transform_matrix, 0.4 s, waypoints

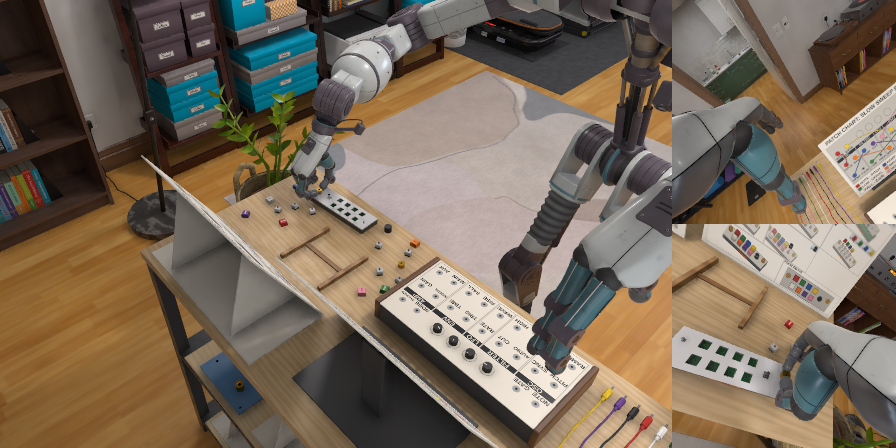R 630 -364 23, -20 0 -98, 98 6 -20, 1, tips 23 41 133, 27 72 136, 9 54 82. L 771 488 483, 0 0 -100, -100 0 0, 119, tips 22 14 152, 30 -130 154, 6 -130 154. Base. Camera 1186 668 936, -38 -65 -66, -86 52 -1
right matrix: -0.064 0.978 -0.196 0.630 0.998 0.065 -0.001 -0.364 0.012 -0.196 -0.981 0.023; gripper: 0.001; thumb: 0.023 0.041 0.133; index: 0.027 0.072 0.136; middle: 0.009 0.054 0.082
left matrix: -0.001 -1.000 0.000 0.771 -1.000 0.001 -0.001 0.488 0.001 0.000 -1.000 0.483; gripper: 0.119; thumb: 0.022 0.014 0.152; index: 0.030 -0.130 0.154; middle: 0.006 -0.130 0.154
base: 0.000 0.000 0.000

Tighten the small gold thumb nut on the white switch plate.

right matrix: 0.644 0.752 -0.144 0.626 0.765 -0.630 0.132 -0.362 0.009 -0.195 -0.981 0.023; gripper: 0.000; thumb: 0.025 0.046 0.131; index: 0.028 0.065 0.132; middle: 0.009 0.055 0.079
left matrix: -0.001 -1.000 0.000 0.771 -1.000 0.001 -0.001 0.487 0.001 0.000 -1.000 0.483
